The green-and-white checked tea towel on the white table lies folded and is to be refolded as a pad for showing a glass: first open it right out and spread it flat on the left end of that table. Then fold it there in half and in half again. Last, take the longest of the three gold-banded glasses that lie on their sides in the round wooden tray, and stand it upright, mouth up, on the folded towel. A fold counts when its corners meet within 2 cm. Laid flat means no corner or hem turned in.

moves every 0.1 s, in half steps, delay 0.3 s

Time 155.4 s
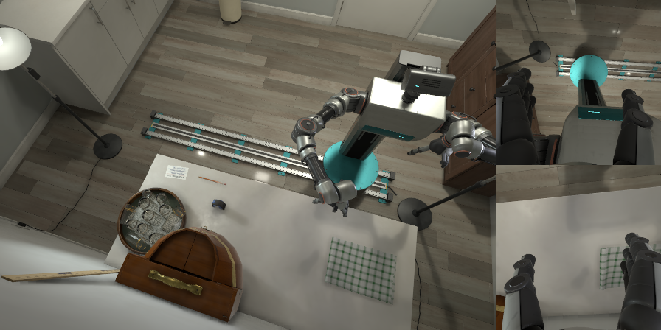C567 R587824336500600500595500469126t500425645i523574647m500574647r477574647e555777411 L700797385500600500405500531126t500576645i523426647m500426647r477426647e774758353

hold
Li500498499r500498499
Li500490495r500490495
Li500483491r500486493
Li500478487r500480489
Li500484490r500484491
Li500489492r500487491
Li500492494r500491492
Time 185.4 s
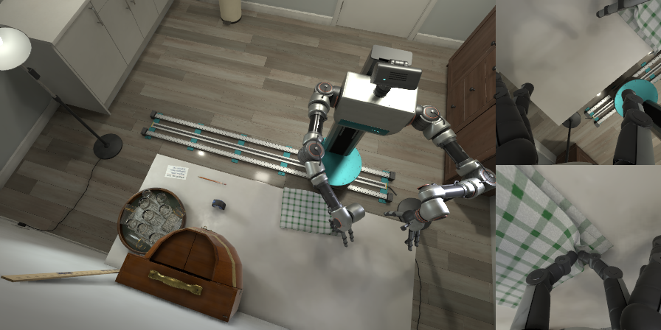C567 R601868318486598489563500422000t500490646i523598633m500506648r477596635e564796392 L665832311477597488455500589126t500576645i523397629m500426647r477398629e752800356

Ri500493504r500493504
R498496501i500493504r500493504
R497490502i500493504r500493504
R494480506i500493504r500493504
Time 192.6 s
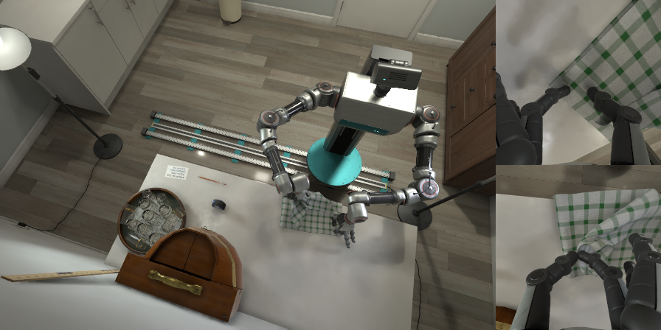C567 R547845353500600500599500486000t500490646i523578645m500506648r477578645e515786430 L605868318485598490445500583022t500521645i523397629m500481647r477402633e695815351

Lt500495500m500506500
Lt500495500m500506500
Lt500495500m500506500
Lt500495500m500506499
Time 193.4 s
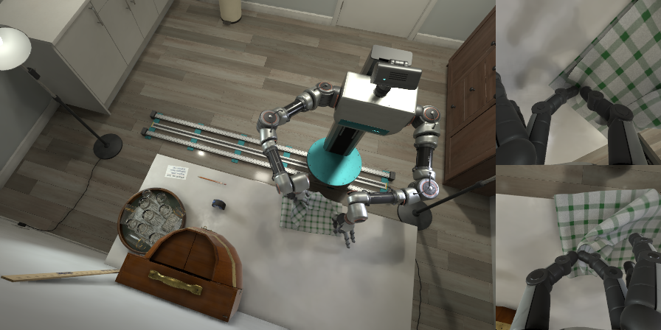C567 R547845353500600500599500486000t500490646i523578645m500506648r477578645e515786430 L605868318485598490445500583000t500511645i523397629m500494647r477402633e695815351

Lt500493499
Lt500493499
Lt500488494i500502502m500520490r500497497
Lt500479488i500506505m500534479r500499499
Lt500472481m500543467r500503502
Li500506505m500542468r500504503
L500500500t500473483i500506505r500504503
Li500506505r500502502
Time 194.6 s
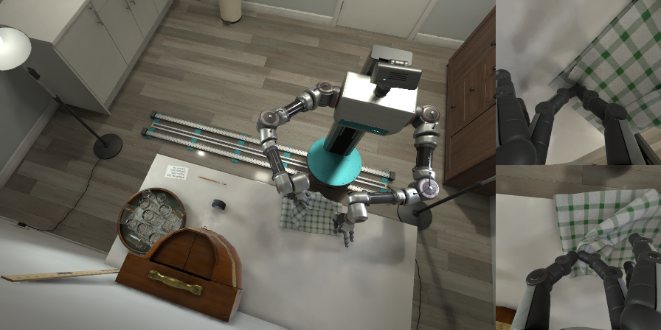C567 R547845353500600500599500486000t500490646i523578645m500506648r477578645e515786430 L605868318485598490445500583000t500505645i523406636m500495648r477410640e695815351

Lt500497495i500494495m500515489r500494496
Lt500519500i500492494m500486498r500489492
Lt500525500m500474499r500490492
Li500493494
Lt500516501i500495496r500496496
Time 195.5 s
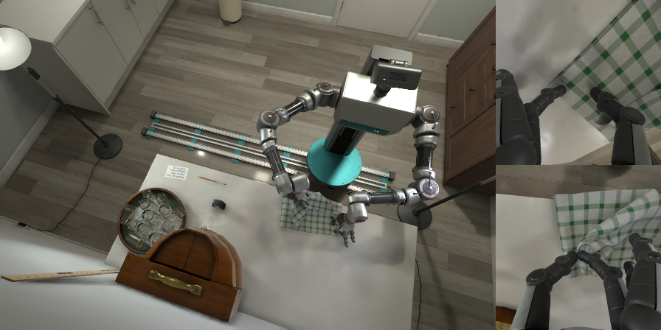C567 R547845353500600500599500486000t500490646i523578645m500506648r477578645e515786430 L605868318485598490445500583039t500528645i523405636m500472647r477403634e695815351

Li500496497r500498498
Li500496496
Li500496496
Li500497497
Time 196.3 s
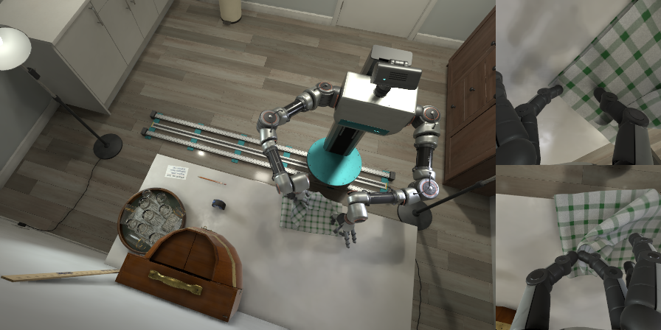C567 R547845353500600500599500486000t500490646i523578645m500506648r477578645e515786430 L605868318485598490445500583045t500532645i523398629m500470647r477398629e695815351

hold
hold
L500502500499500498500
L500502500495500496500
hold
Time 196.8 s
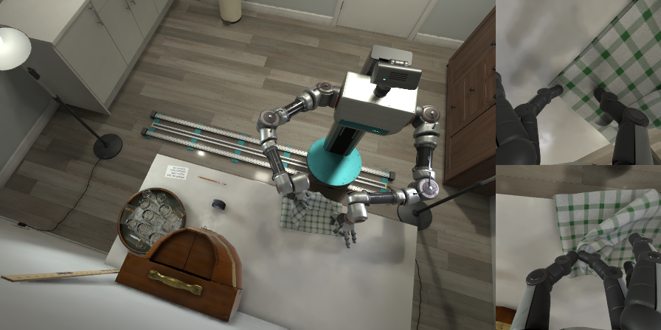C567 R547845353500600500599500486000t500490646i523578645m500506648r477578645e515786430 L605869318485598490445500583045t500532645i523398629m500470647r477398629e695815351

hold
hold
hold
Lt500497500m500503500
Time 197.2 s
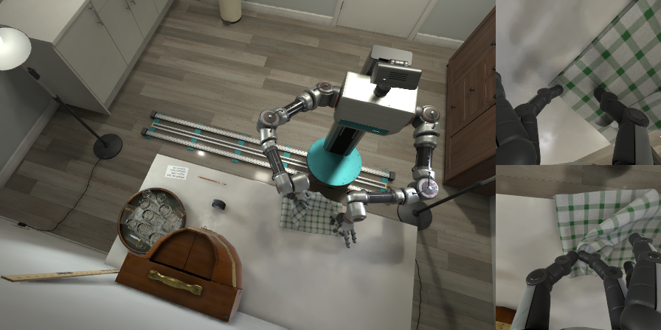C567 R547845353500600500599500486000t500490646i523578645m500506648r477578645e515786430 L605869318487598488445503583045t500532645i523398629m500470647r477398629e694815351

Lt500495500m500505500
Lm500505500
Lt500495500m500506500
Lt500495500m500506500
R500500500 Lt500495500m500506500
Lt500495500m500506500
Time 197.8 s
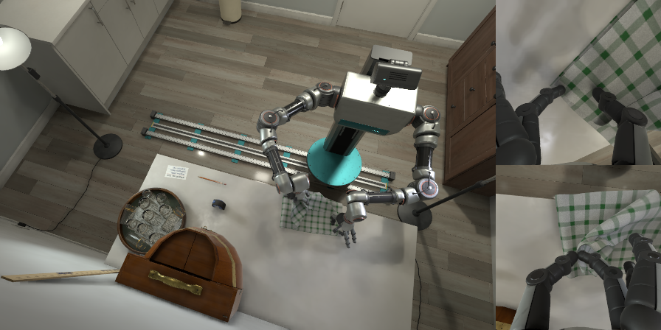C567 R547845353500600500599500486000t500490646i523578645m500506648r477578645e515786430 L605869318487598488445503583038t500529645i523398629m500474647r477398629e694815351

Lt500495500m500506500
Lt500494500m500506500
Lt500494500m500506500
Lt500494500m500506500
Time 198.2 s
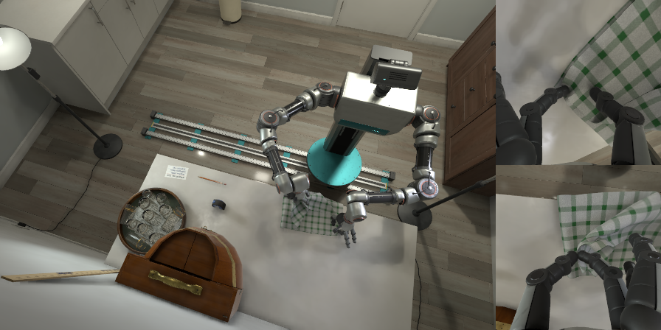C567 R547845353500600500599500486000t500490646i523578645m500506648r477578645e515786430 L605869318487598488445503583028t500525645i523398629m500480647r477398629e694815351

Lt500494500m500506500
Lt500494499m500507499
Lt500494499m500507499
Lt500494499m500507499
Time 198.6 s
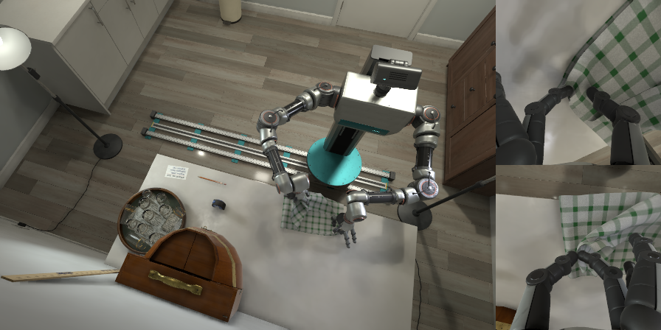C567 R547845353500600500599500486000t500490646i523578645m500506648r477578645e515786430 L605869318487598488445503583018t500521645i523398629m500485647r477398629e694815351

Lt500495500m500506500
Lt500495500m500506500
Lt500495500m500506499
Lt500495500m500507499
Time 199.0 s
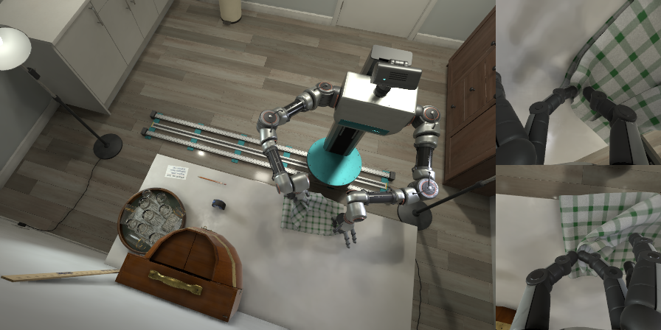C567 R547845353500600500599500486000t500490646i523578645m500506648r477578645e515786430 L605869318487598488445503583005t500515645i523398629m500492647r477398629e694815351

Lt500494500m500503499
Lt500498499m500504498
Lt500487494i500502502m500519490r500502502
Lt500478488i500505505m500533479r500504504
Lt500472483i500506505m500541470r500506505
Li500506505r500506505
Li500506505r500506505
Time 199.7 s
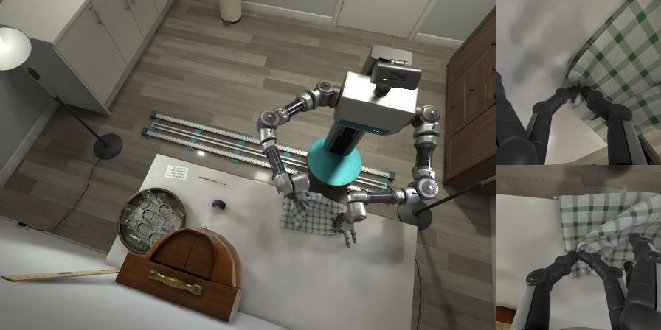C567 R547845353500600500599500486000t500490646i523578645m500506648r477578645e515786430 L605869318487598488445503583000t500512646i523398630m500494647r477398630e694815351

Li500507505r500506505
Lr500507505
Li500506504r500507505
L500500500i500506504
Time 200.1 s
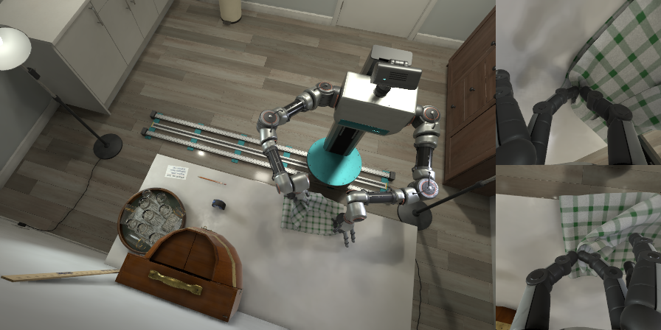C567 R547845353500600500599500486000t500490646i523578645m500506648r477578645e515786430 L605869318487598488445503583000t500511645i523406637m500494647r477405636e694815351

L498494501i500506504r500505503
L496486505i500504502r500502501
L494476509
L494470509r500502501
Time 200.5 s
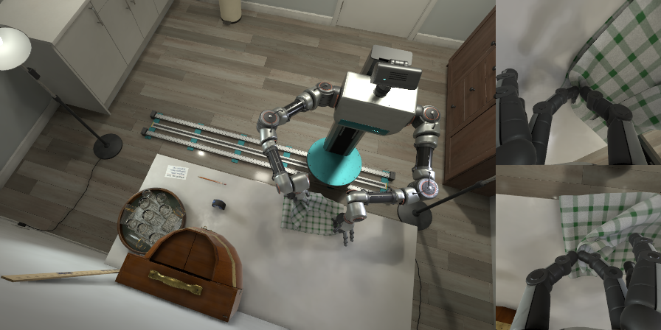C567 R547845353500600500599500486000t500490646i523578645m500506648r477578645e515786430 L605868318487598488445503583000t500511645i523413641m500494647r477412640e694815351

L495472508i500503501r500503501
L497480507i500504502r500503502
L498490504i500504502r500503502
Li500504502r500504502
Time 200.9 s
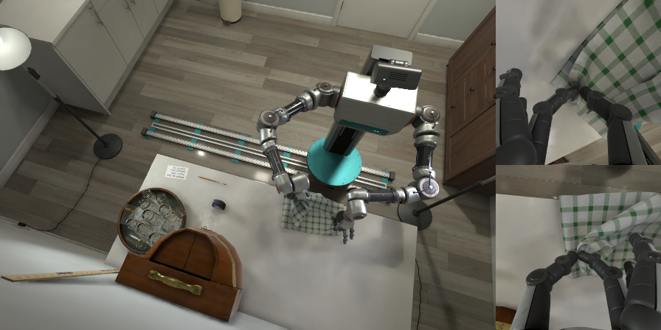C567 R547845353500600500599500486000t500490646i523578645m500506648r477578645e515786430 L604863319487598488445503583000t500511645i523416642m500494647r477414642e694813351

Lr500501500
hold
L498498501r500501500
L494490509i500501500r500503501
L484480519
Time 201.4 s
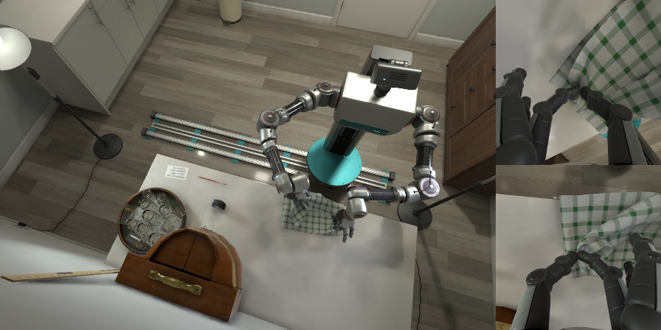C567 R547845353500600500599500486000t500490646i523578645m500506648r477578645e515786430 L604861320487598488445503583000t500511645i523421645m500494647r477419644e693811351

L472482535r500503501
L465490550
L462508556e470502509
L462524553e471508510
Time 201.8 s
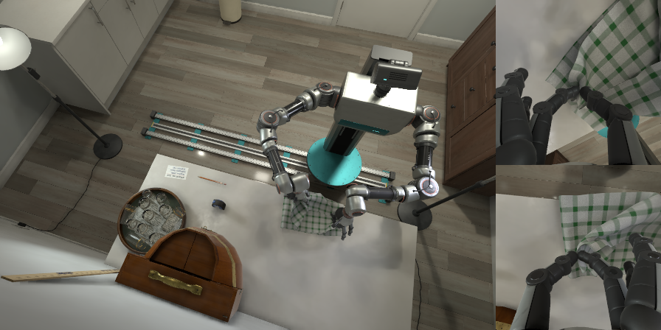C567 R547845353500600500599500486000t500490646i523578645m500506648r477578645e515786430 L601858323487598488444503583000t500511645i523423645m500494647r477421644e692810351

L470526544e477512509
L479518531
L489510516
hold
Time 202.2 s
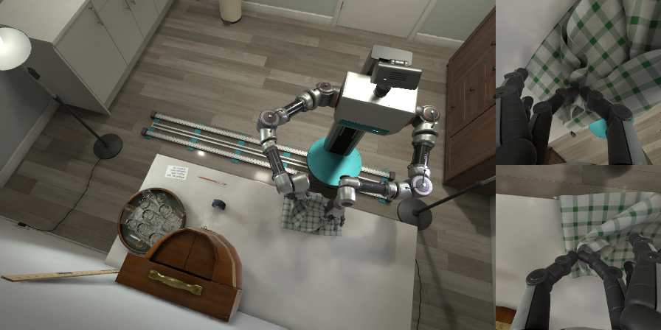C567 R547845353500600500599500486000t500490646i523578645m500506648r477578645e514786430 L593861334487598488445503583000t500511645i523423645m500494647r477422645e686811353

hold
hold
Lt500473485m500540472
Lt500483490i500493497m500527482r500493497
Lt500504498i500486492m500499496r500486492
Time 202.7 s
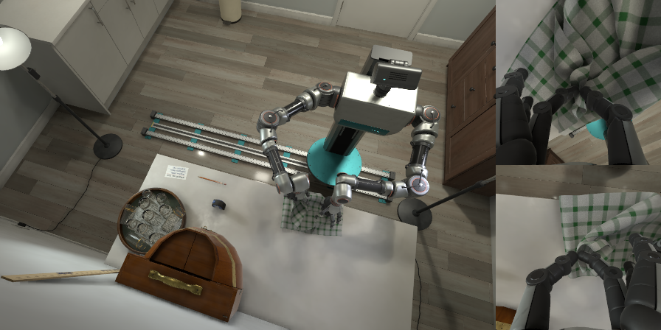C567 R547845353500600500599500486000t500490646i523578645m500506648r477578645e515786430 L591863338487598488445503583000t500511645i523423645m500494647r477423645e683812354

Lt500519500i500478486m500478500r500481489
Lt500522500i500481487m500474500
Lt500520501i500487490m500475502r500488492
Lt500510500m500488500r500492493
Lm500497500
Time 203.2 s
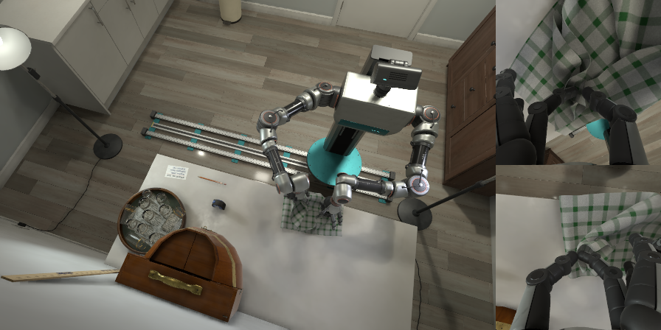C567 R547845353500600500599500486000t500490646i523578645m500506648r477578645e515786430 L591863338487598488445503583015t500518644i523407636m500486646r477408637e683812354

Lr500497497
hold
hold
L500484500
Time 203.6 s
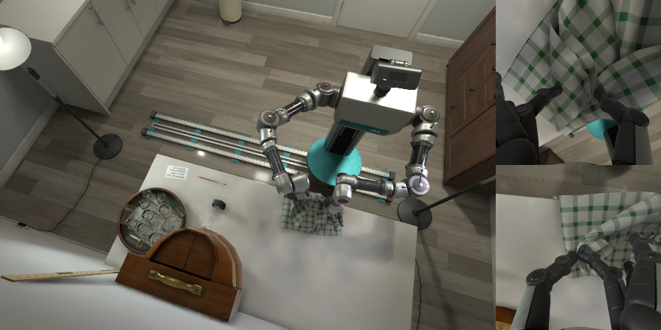C567 R547845353500600500599500486000t500490646i523578645m500506648r477578645e515786430 L591863338487598488445503583046t500532645i523398629m500469647r477401632e683812354

L503466498r500496496
L515458486
L530462472
L543480460
L552502450
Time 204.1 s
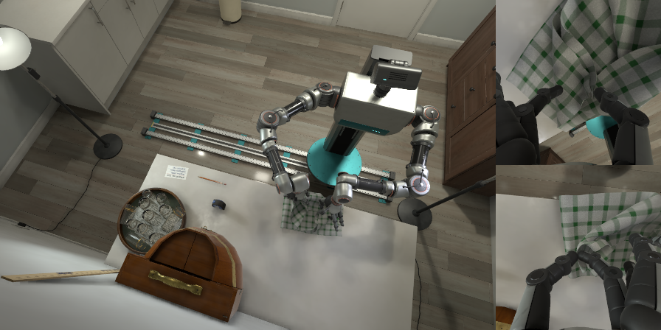C567 R547845353500600500599500486000t500490646i523578645m500506648r477578645e515786430 L592858337487598488445503583045t500532645i523398629m500469647r477400632e684809353

L556514445e548502487
L554514446
L544510457
L532508471
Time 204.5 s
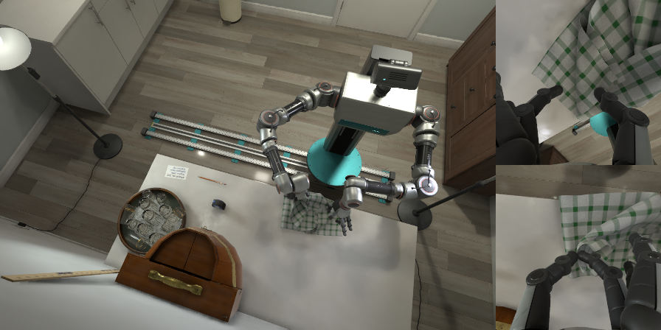C567 R547845353500600500599500486000t500490646i523578645m500506648r477578645e514786430 L602855328487598488445503583045t500532645i523398629m500470647r477400632e694809350

L517504485
hold
hold
hold
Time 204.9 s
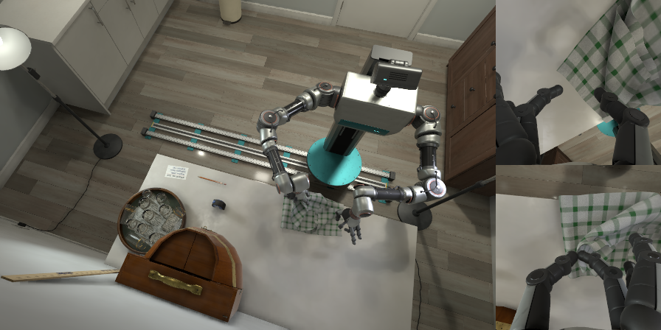C567 R547845353500600500599500486000t500490646i523578645m500506648r477578645e514786430 L610857320487598488445503583045t500532645i523398629m500469647r477400632e700810349

L494508494500496500500t500499500m500501500r500497497
L491520489500494500500t500493499i500501501m500510498r500498498
L489536486500494500500t500498500i500499500m500502500r500497497
L488546484500494500500t500495499i500501501m500507499r500497497
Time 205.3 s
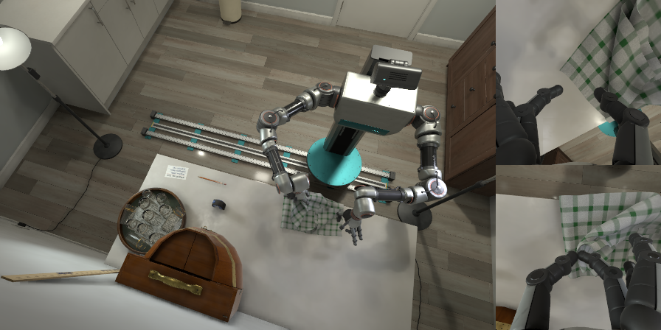C567 R547845353500600500599500486000t500490646i523578645m500506648r477578645e514786430 L610857319487598488445503583045t500532645i523398629m500469647r477400632e700810349

L494542490t500487497i500504503m500517495r500500499
L498528497t500499501i500500501m500499501r500496496
L500516500t500502501r500496496
L500504500500498500500r500496496
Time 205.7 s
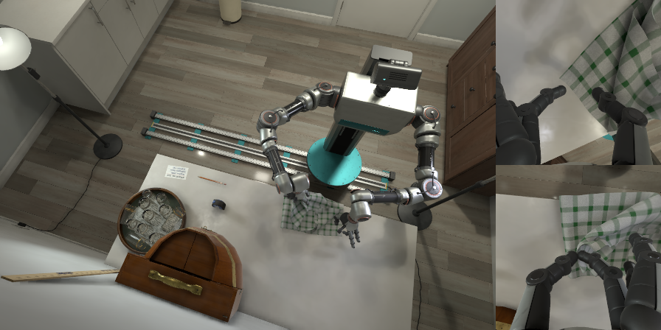C567 R547845353500600500599500486000t500490646i523578645m500506648r477578645e515786430 L608865316488599488441503581037t500529645i523397629m500474646r477401632e696813350

L500500500
Lm500498500
hold
hold
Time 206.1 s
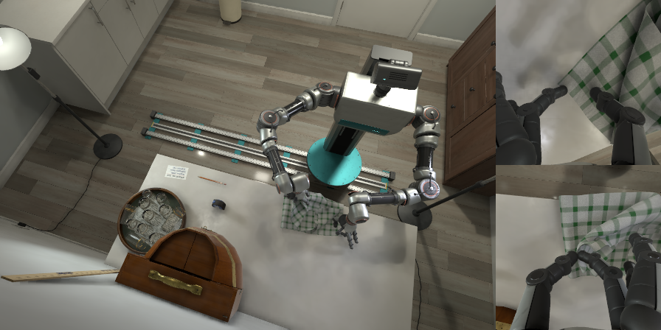C567 R547845353500600500599500486000t500490646i523578645m500506648r477578645e515786430 L608869316488599488440503580034t500527645i523398630m500475647r477403634e696815351

L500502500
hold
L500502500
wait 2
Lt500497500m500503500r500494495
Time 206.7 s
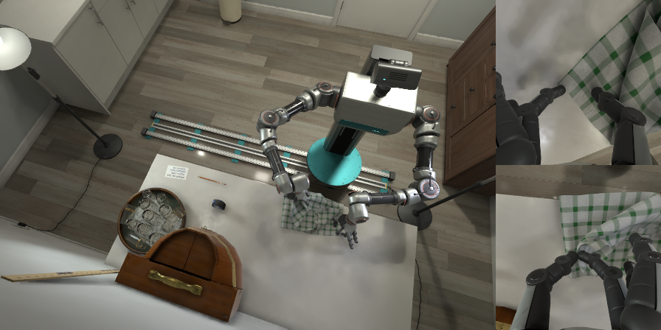C567 R547845353500600500599500486000t500490646i523578645m500506648r477578645e515786430 L608869316488599488440503580037t500528645i523398629m500473647r477403634e696816351

Lt500495500m500505500
Lt500495500m500505500
Lt500495500m500505500
Lt500495500m500505500
Lt500495500m500505500
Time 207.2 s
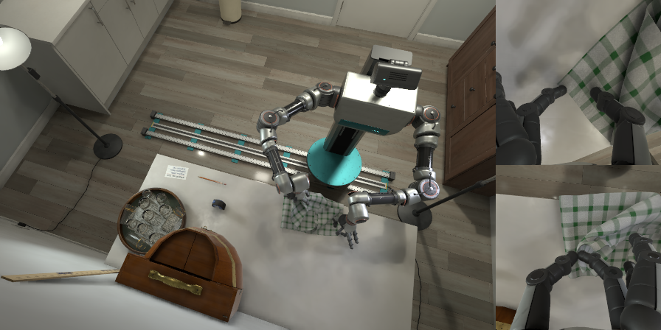C567 R547845353500600500599500486000t500490646i523578645m500506648r477578645e515786430 L608869316488599488440503580032t500526645i523398629m500476647r477399631e696816351

Lt500495500m500505500
Lt500495500m500505500
Lt500495500m500505500
Lt500495500m500505500
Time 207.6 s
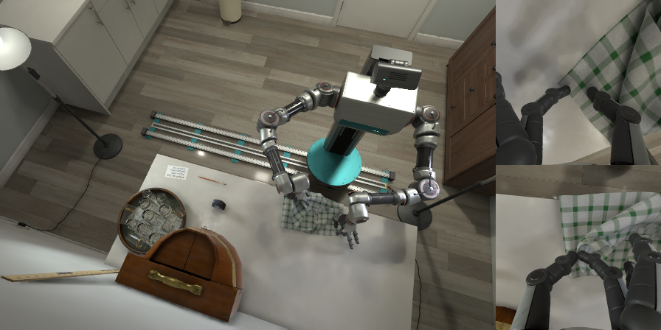C567 R547845353500600500599500486000t500490646i523578645m500506648r477578645e515786430 L608869316488599488440503580021t500521645i523398629m500482647r477398629e696816351

Lt500495500m500505500
Lt500495500m500505500
Lt500495500m500505500
Lt500495500m500505500
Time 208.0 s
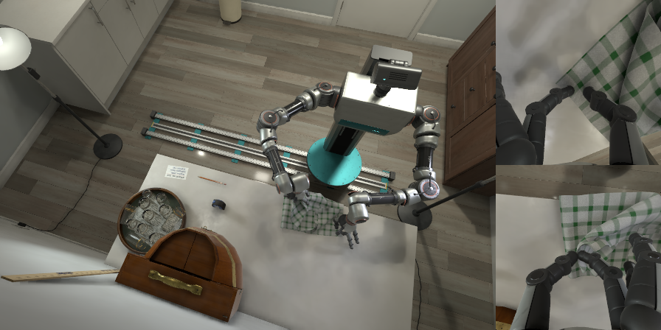C567 R547845353500600500599500486000t500490646i523578645m500506648r477578645e515786430 L608869316488599488440503580010t500515645i523398629m500487647r477398629e696816351

L500502500t500495500m500505500
Lt500495500m500506500
L500502500t500495500m500506500
L500504500t500494500m500506500
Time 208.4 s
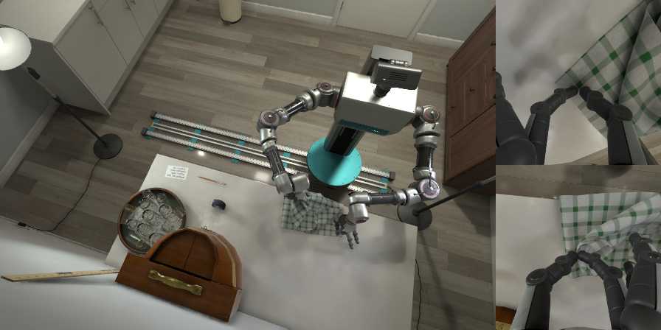C567 R547845353500600500599500486000t500490646i523578645m500506648r477578645e515786430 L608869316488599488440503580000t500510645i523398629m500493647r477398629e696816351

Lt500494499m500505499
Lt500493497m500511495
Lt500482491i500504503m500527485r500503502
Lt500474484i500506505m500539472r500506505
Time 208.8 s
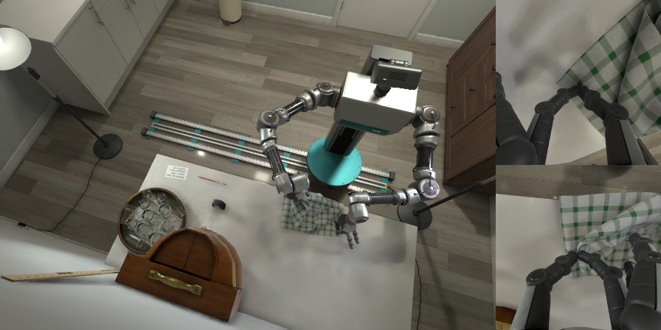C567 R547845353500600500599500486000t500490646i523578645m500506648r477578645e515786430 L608869316488598488440503580000t500508646i523398629m500495648r477398629e696816351

Lt500472482i500506505m500542468r500507505
L500504500i500506505r500506505
Li500506505r500506505
Li500507505r500507504
Li500507504r500507505
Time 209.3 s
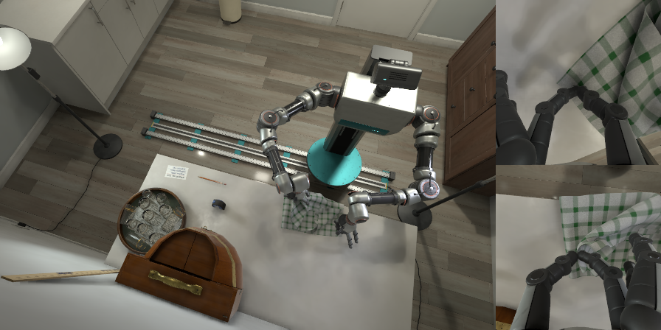C567 R547845353500600500599500486000t500490646i523578645m500506648r477578645e515786430 L608869316488598488440503580000t500506645i523404634m500495648r477404635e696816351

Li500507504r500506504
Li500507504r500507504
L500504500501500502500t500477485i500503502m500538472r500505502
Lt500493494i500495497m500518487r500496497
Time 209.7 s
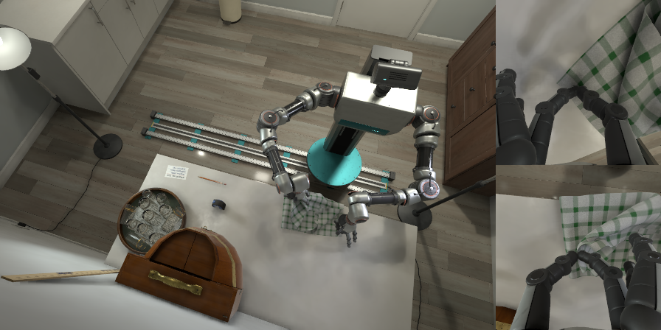C567 R547845353500600500599500486000t500490646i523578645m500506648r477578645e515786430 L608869316488598487440503580000t500506645i523412640m500495648r477411640e696816351

L498502501501502502500t500515499i500485490m500489497r500485489
L498502501t500523500i500485490m500476499r500482487
Lt500522501i500488491m500475501
Li500494495m500482501r500494495
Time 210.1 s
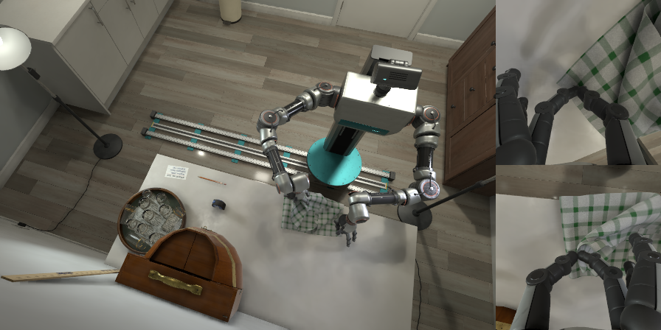C567 R547845353500600500599500486000t500490646i523578645m500506648r477578645e515786430 L608869316487598488440502580000t500508644i523410639m500495646r477411639e696816351

Lt500510500i500497497m500493500r500497498
hold
Lt500503500i500498498
Lt500501500i500497497
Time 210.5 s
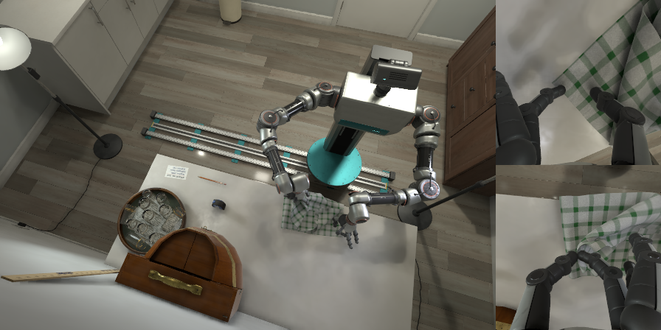C567 R547845353500600500599500486000t500490646i523578645m500506648r477578645e515786430 L608869316487598488441502580039t500529645i523399631m500472646r477398629e697816351

hold
Lt500499500
L500502500
L500504500
hold
L500506500
L500508500
Lt500500501
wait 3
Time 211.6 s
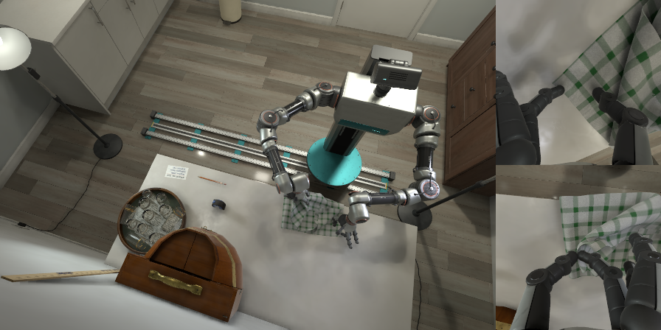C567 R547845353500600500599500486000t500490646i523578645m500506648r477578645e515786430 L608869316486598488441501580040t500530644i523400631m500472646r477397629e697816351

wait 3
L502506499t500501501
hold
hold
Lt500498500i500498498m500502500
Lt500494500m500505500
hold
Li500497497m500505500
L501508497t500494499m500505500
Lt500494499m500504500
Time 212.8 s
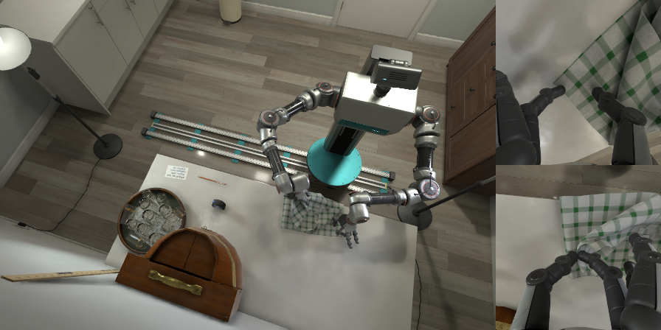C567 R547845353500600500599500486000t500490646i523578645m500506648r477578645e514786430 L608869316486598489441501580035t500528645i523401632m500475646r477397629e697816351

Lm500504500
Lt500495500m500504500
Lt500495500m500504500
Lt500495500m500504500
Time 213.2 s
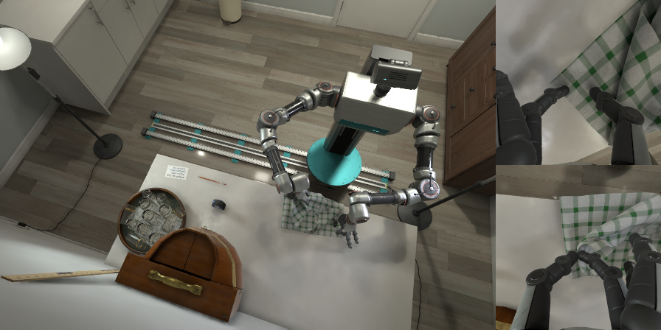C567 R547845353500600500599500486000t500490646i523578645m500506648r477578645e515786430 L607869316486598489441501580027t500525645i523401632m500480646r477397629e697816351

Lt500495500m500504500
Lt500494500m500504500
Lm500505500
Lt500494499m500505500
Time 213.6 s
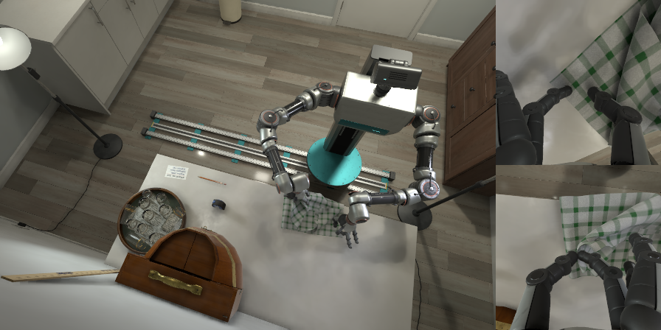C567 R547845353500600500599500486000t500490646i523578645m500506648r477578645e515786430 L607869316486598489441501580020t500522645i523401632m500484646r477397629e696816351

Lt500494499m500505500
Lt500494500m500505500
Lt500495500m500505500
Lt500495500m500505500
